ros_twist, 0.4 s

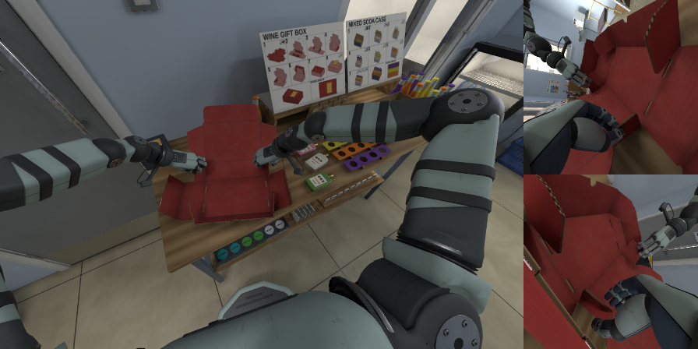R 532 -162 880, 36 -21 -91, 25 96 -12, 32, tips 13 17 104, 18 62 105, 3 62 105, -10 62 103. L 582 98 879, 39 -8 -92, 19 98 0, 4, tips 19 -37 103, 20 -47 103, 3 -62 105, -10 -62 102. Base. Camera 127 -21 1367, 59 -17 -79, -28 -96 0

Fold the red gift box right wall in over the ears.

right_twist: {linear: {x: 0.000, y: 0.000, z: 0.000}, angular: {x: 0.00, y: 0.00, z: 0.00}}
right_gripper: {position: 0.015}
right_thumb: {thumb_x: 0.013, thumb_y: 0.046, thumb_z: -0.002}
right_index: {index_x: 0.000, index_y: -0.031, index_z: -0.004}
right_middle: {middle_x: 0.000, middle_y: 0.000, middle_z: 0.000}
right_ring: {ring_x: 0.000, ring_y: 0.000, ring_z: 0.000}
left_twist: {linear: {x: 0.000, y: 0.000, z: 0.000}, angular: {x: 0.00, y: 0.00, z: 0.00}}
left_gripper: {position: 0.000}
left_thumb: {thumb_x: 0.001, thumb_y: 0.002, thumb_z: 0.004}
left_index: {index_x: 0.000, index_y: 0.002, index_z: -0.001}
left_middle: {middle_x: 0.000, middle_y: 0.000, middle_z: 0.000}
left_ring: {ring_x: 0.000, ring_y: 0.000, ring_z: 0.000}
cmd_vel: {linear: {x: 0.000, y: 0.000}, angular: {z: 0.000}}
